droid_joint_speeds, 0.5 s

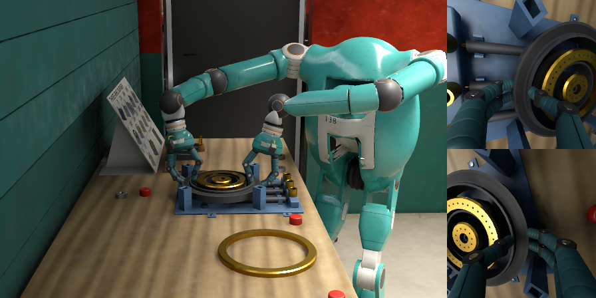R joints 72 53 -53 52 92 -84 84, 597 -328 53, 4 26 -96, 29 -93 -24, 18, tips 0 -19 145, 12 16 146, -12 17 147. L joints 93 14 -79 70 -106 69 21, 510 -137 51, 24 -18 -95, 51 -81 29, 18, tips 0 17 145, 12 -18 146, -12 -19 146. Torso joints 481. Base. Camera 1967 619 628, -82 -49 -28, -51 86 0

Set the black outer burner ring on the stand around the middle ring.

[0.02, 0.00, -0.05, -0.03, 0.03, 0.03, -0.02, 0.97, 0.000, 0.000, 0.000, 0.000, 0.000, 0.000, 0.000, 0.000, 0.000, -0.01, -0.01, 0.00, -0.03, 0.00, -0.01, -0.02, 0.97, 0.000, 0.000, 0.000, 0.000, 0.000, 0.000, 0.000, 0.000, 0.000, -0.001, 0.000, 0.000, 0.000]
